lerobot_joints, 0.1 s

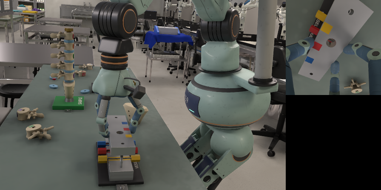R joints -42 43 81 -7 51 47, 408 400 92, -2 0 -100, 100 -1 -2, 49, tips 0 -46 147, 21 16 144, -21 16 144. Torso joints 243. Base. Camera 482 1003 378, -22 -93 -31, -98 20 8
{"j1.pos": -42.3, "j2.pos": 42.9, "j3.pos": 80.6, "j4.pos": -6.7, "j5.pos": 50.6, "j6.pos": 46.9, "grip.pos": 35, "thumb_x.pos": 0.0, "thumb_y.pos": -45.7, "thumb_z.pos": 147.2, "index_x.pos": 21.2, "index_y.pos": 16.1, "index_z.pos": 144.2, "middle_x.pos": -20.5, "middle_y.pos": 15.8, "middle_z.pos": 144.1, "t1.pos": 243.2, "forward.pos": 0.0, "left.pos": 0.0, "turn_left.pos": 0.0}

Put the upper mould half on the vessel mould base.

{"j1.pos": -42.3, "j2.pos": 42.9, "j3.pos": 80.5, "j4.pos": -6.5, "j5.pos": 50.7, "j6.pos": 46.7, "grip.pos": 24, "thumb_x.pos": 0.0, "thumb_y.pos": -15.8, "thumb_z.pos": 138.2, "index_x.pos": 24.0, "index_y.pos": -1.6, "index_z.pos": 141.1, "middle_x.pos": -23.6, "middle_y.pos": -0.8, "middle_z.pos": 141.3, "t1.pos": 243.3, "forward.pos": -0.1, "left.pos": -0.1, "turn_left.pos": 0.0}
